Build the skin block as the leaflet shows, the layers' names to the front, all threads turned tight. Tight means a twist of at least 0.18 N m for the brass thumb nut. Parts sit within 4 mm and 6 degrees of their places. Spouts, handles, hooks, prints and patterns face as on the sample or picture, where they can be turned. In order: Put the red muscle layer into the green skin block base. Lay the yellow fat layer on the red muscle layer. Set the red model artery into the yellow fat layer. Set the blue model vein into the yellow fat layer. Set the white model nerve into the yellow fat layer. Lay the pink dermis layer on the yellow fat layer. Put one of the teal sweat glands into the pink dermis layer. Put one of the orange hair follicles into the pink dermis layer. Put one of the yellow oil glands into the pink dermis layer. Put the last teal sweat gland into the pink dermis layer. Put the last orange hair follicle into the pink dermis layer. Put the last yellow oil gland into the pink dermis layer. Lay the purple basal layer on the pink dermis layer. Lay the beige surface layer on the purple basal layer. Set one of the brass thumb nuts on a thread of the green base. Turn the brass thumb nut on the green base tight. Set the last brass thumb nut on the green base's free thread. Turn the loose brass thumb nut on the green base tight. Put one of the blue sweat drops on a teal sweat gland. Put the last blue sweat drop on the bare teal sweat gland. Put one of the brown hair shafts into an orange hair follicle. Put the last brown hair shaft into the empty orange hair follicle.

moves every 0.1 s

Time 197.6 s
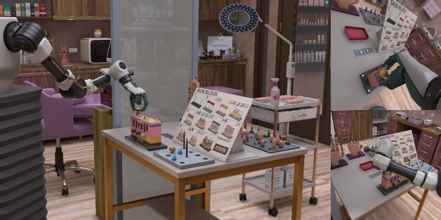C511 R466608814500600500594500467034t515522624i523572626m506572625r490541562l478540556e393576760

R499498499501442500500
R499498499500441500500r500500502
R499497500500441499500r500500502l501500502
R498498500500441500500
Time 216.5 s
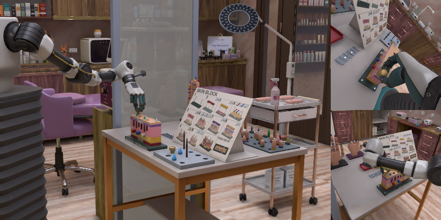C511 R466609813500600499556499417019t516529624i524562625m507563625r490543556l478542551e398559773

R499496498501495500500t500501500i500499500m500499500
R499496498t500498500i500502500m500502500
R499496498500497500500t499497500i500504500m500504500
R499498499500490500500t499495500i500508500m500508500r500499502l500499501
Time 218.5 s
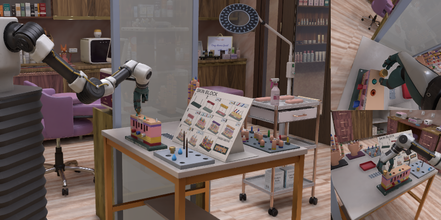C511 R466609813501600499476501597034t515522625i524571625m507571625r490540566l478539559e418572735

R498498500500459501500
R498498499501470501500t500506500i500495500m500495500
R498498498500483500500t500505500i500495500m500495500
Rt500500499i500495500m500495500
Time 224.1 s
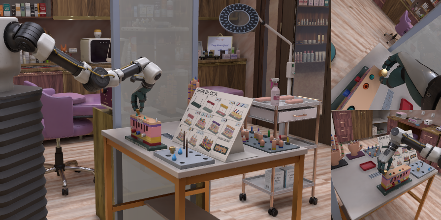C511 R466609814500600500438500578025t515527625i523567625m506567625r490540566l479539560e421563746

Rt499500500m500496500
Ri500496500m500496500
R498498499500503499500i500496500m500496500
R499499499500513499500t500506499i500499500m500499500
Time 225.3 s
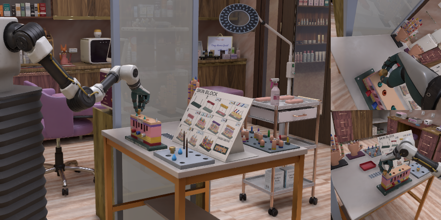C511 R466609813500600500558500581018t514530624i524563625m506563625r490540559l479540554e407582732

R499499500500560500500
R499499500500559500500
R500499500499559500500m499491497r499501498l500501498
R500499500499558500500
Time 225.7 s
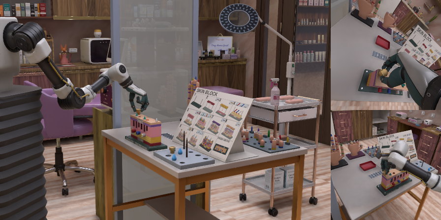C511 R466609813499600501599500515018t514529624i524563625m506562625r490541557l479540552e395584746

R500498499499560500500
R499498499499558500500t504520494m500492497r500502499l500501499
R499498499498554500500
R499498498498549500500t507520494
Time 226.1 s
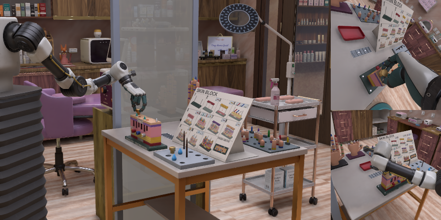C511 R466609814500600500581500442018t511529624i524562625m506563625r490542556l478542551e394573764

R499498498499541500500
R499498498500530500500
R499498498500516500500t510521493m499491496
hold
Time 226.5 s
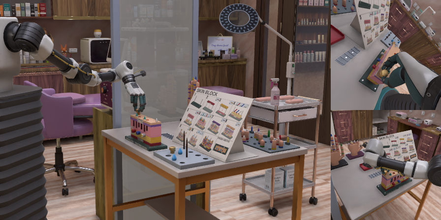C511 R466609814501600500557500418018t509529624i524561625m506563625r490542556l478542551e398559773

Rt513521494
hold
Rt512518495i498494498m500492497
R498497498500499501500t505508499i499497499m500497499
R498495497500497501500t500499500i500501500m500501500
R498495498500497500500t500497500i500502500m500503500
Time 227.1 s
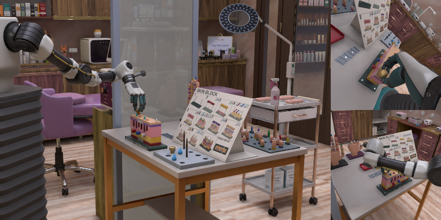C511 R466609813500600500558500418019t510528624i524562625m506563625r490542556l478542551e398560773

R499496499500497500500t499496499i500504500m500505500
R498498500500492500500t502495499i500508500m500507500r500500503l500499503
R499499500500483500500t504496500r500499504
R498500500500470500500t504498500r500498507l501498506
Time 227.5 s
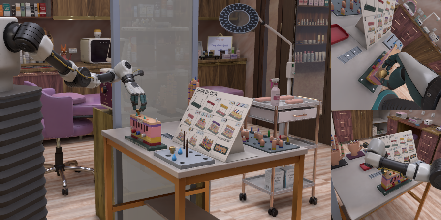C511 R466609813500600500568500426033t511522624i524569625m506570625r490542558l478541553e397565770

R498499500501459500500t503500500m501501500l500499503
R498499499500451500500t502501500r500500504
R499498499500447500500r500500502l500500502
R499498499500446500500r500500502
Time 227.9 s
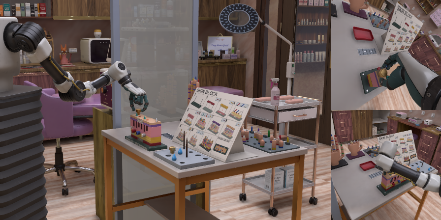C511 R466609813499600500598501480033t515522624i524571625m507571625r490541564l478540556e393579757

R499498499501445499500
R499498500501445499500r500500502l501500502
R499498500501444500500
R498498500500444500500
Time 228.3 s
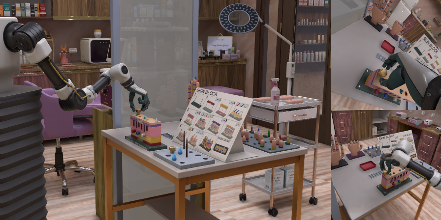C511 R466609813500600500585500553033t515522624i524571625m507571625r490541566l479539559e398585740

R498498500500445500500m500499500
R498498500501451501500t500504500i499496500m500496500
R499498500501461501500
R499498500501475501500i500496500m500496500
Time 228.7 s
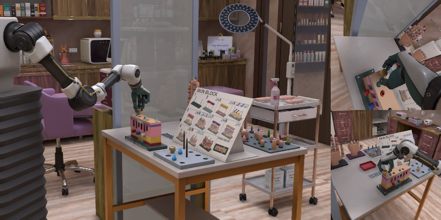C511 R466609813501600500533500594028t515525624i524568625m507568625r490541566l479539559e410581730

Rt500503500i500496500m500496500
R499498500500497500500i500496500m500496500
R499498499t500503500i500496500m500495500
R499499499500507500500t500498500i500498500m500501500
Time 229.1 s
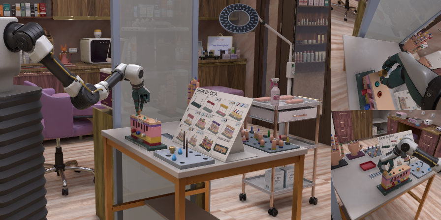C511 R466609814500600500524500597022t515527624i524564625m507564625r490541566l479539559e412579730

R499500499500518500500t501510498i499496499m499496498r500500498l500500499
R499500499500528500500t502520494i498491497m499491496r500500497l500500497
R498499499500533500500
R498499499500536500500t504520493i498490496m500491496r500500497l501500497
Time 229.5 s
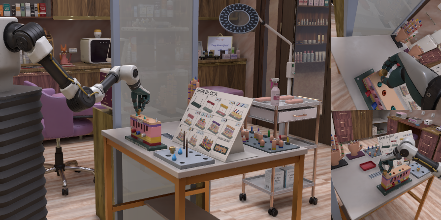C511 R466609813500600500548500588019t513529624i524564625m506563625r490541564l479539557e406583732

R499499500499536500500t506522493i498488496m500490496r500500497
R500498500499535500500t508524492i498487496m500488495r500500497l501501498
R500498499499532500500i498488496r500500497l500500498
R500498498500524499500t512524491l500500498
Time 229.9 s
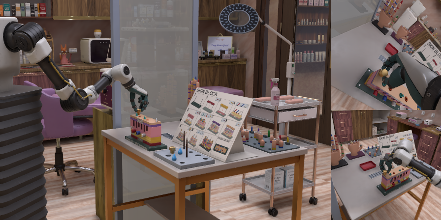C511 R466609814500600500583500556017t508530623i524562625m507563625r490540561l479540555e398585740

Rt514524491m499487494r500501497l500500498
R499498498
R499498498499501500500
Rt516524491m498486494r499501498l500501499
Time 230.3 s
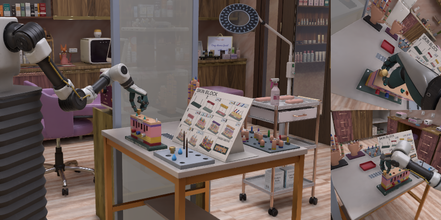C511 R466609814500600500591500542017t508531623i525561625m507564625r490541558l479540552e396585742

hold
R500498498500498500500t512517495i498492497m499490496
R500497498500491500500t503505499i499498499m501497499r501500501l500499500
R500496499500486500500t499499500i500501500m501502500r501499501l500499501
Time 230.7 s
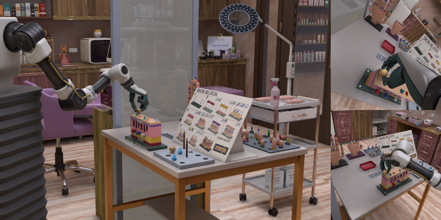C511 R466609813500600500589500546018t509530623i525563625m507564625r490542557l478541552e397585741

R499497499500489500500t498497500i500503500m501504500
Rt499495500i500504500m500506500r500500501
Rt503492500i499508500m500507500r500499504l501499504
Rt505494501i498507500m499505500l501499503
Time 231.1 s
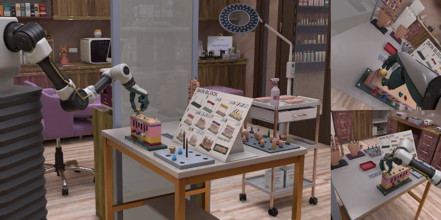C511 R466609813500600500584500554029t509525623i525568625m507570625r491541559l478540553e399585739

Rt505497501r500498503
R499491500i499501501r499500502l500500502
R499481500t502499500r499500502
R501475496r500500502
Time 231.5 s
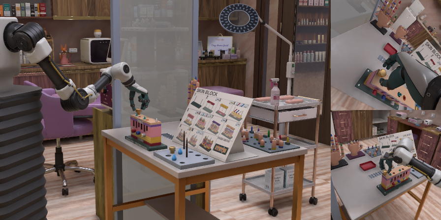C511 R466606813500600500584500554036t514521624i523573626m506572625r490540563l479539557e399584740

R503479490500501500500r500500502l500500502
R509489479500504500500t501500500r500500502
R516499468500507500500
R521507458500508500500r500500502l500500501
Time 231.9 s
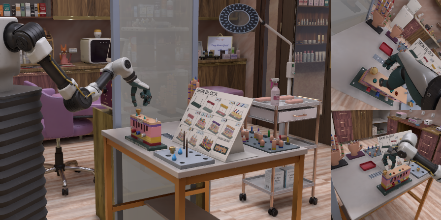C511 R469601808500600500586500552037t515520624i523572626m506572625r490540565l478539558e404584734

R524508453500509500500
R525509450500510500500
R525509450500510500500
R525509450500510500500
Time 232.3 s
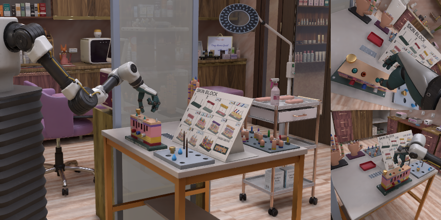C511 R480606787500600500592500539037t515521624i523572626m506572625r490540566l478539559e413581713

R525509451500510500500
R525509451499510500500
R525509451499510500500
R525509451500510500500
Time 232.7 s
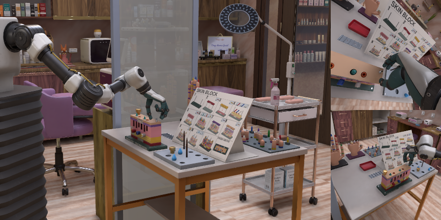C511 R490610767500600500597500526037t515521624i523572626m506572625r490540566l478539559e421570693

R526509451500510499500
R525509451500510499500
R525509451500510500500
R522515456500509500500
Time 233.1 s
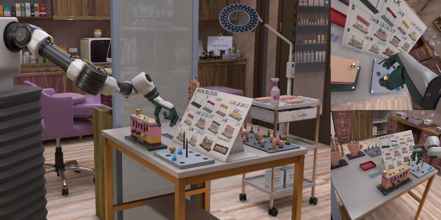C511 R501615747500600500599500512037t515521624i523572626m506572625r490540566l478539559e428552679

R519524464500507500500
R512530476500505500500
R505528488
R500520497
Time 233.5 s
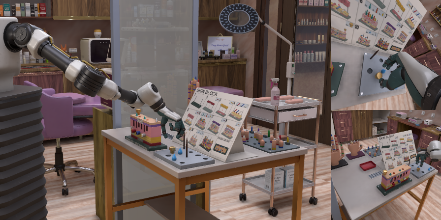C511 R507625736499600501600500504037t515521624i523572626m506572625r490540566l478539559e425557679

R499509500
hold
hold
hold
R499498500499497500500
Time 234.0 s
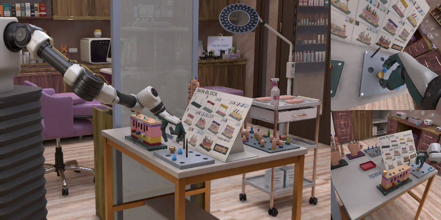C511 R507628736500600500600500505037t515521624i523572626m506572625r490540566l478539559e424560680

R499498499499492500500
R499498498500487499500
R500498497500484499500
R500498498500486500500
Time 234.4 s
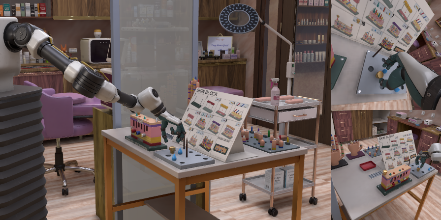C511 R507628735501600500598500520037t515521624i523572626m506572625r490540566l478539559e425556677

R500497498500489500500
hold
R498498500
hold
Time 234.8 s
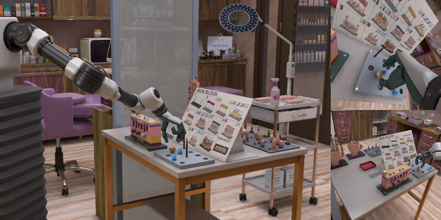C511 R507628734501600500596500529037t515521624i523572626m506572625r490540566l478539559e426553675

hold
hold
R499509500500499500500
R499519500t500504500i500493499m500496500
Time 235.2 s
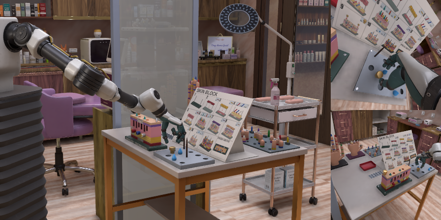C511 R507631734500600500595500530036t515521624i523572626m506572625r490540566l478539559e425554676

R498523500
R499517501500500500500t500504500m500496500
R499509501t500503500i500496500m500496500
Rt500503500i500496500m500496500
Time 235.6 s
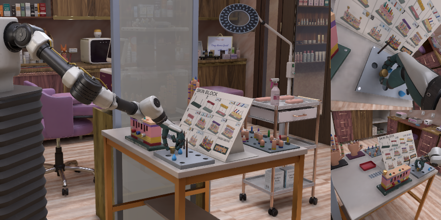C511 R507637734500600500595500530026t515525624i523565625m506568625r490540566l478539559e422563680

Rt500503500i500496500m500496500
Rt500504500i500501500m500496500
Rt500499500m500496500
Rt500501500i500499500m500501500
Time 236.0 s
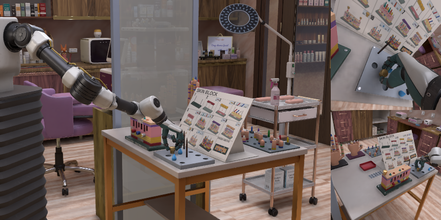C511 R507637734500600500595500530023t515525624i524565625m506563625r490540566l478539559e421563680

Rt500507498i500495499m500498499r500501499
R499493500t501511498i499494499m500497499r500500497l501501497
R499484500t501509498i499496499
R497474503t501510498i499495499m499495498r500500497
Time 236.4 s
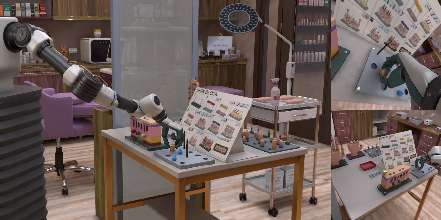C511 R507635734500600500595500530021t515528624i524563625m507564625r490540564l479540557e422561679

R494469509t501511497i499494498r500500497l501500498
R490467519t501512497i499493498m500494497r500500497l500500498
R485467529t501514496i499492497m500493497r500500497l500500498
R481467536t501516495r500500497l500500498
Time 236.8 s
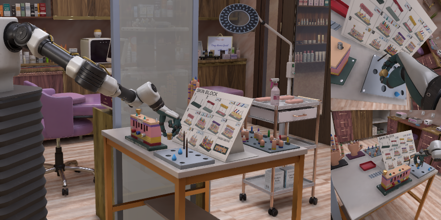C511 R503622743500600500595500530020t515528624i524562625m506563625r490540560l479540554e427551676

R480467539l500501498
R480467540t501515496r500501497l500501498
R480467539i499492498m500493497l500501498
R480468539
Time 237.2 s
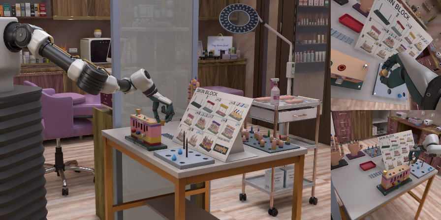C511 R495609758500600500595500530019t515528624i524562625m506563625r490541557l478541552e428554681

R481469538r499501499l500501499
R483474533
R486479525
R491487515r500502499
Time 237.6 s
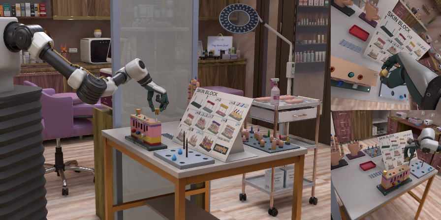C511 R490600770500600500595500530019t515528624i524562625m506563625r490541556l478542551e425565693

R496493507
hold
hold
hold
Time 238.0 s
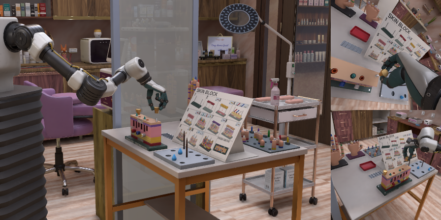C511 R489599771500600500595500530019t515528624i524562625m506563625r490543556l478542551e424567695

hold
hold
R498505500
R498511501
R498514501
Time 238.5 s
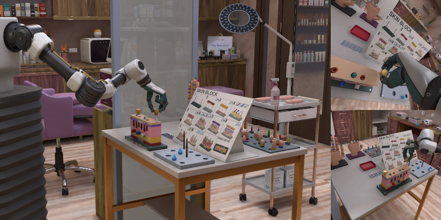C511 R489602771500600500595500530019t515528624i524562625m506563625r490543556l478542551e423568696

R499511501
R499509500
R499508500
hold
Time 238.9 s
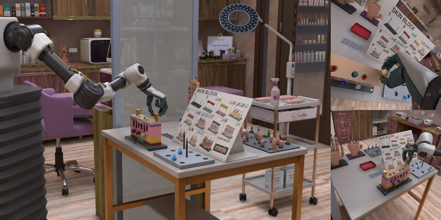C511 R489607771500600500595500530019t515528624i524562625m506563625r490543556l478542551e421571697

hold
hold
R498502500t501517495i498491497m500492497
R498506500500502500500t501518495
R499506500500511500500
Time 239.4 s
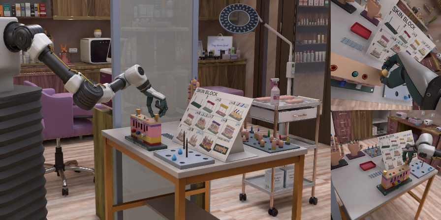C511 R489608771500600500596500529019t515529624i524562625m507563625r490543556l478542551e420572697

R499501501500523500500i498490497
R499500500500537500500
R500500500499547500500
R499500500499552501500
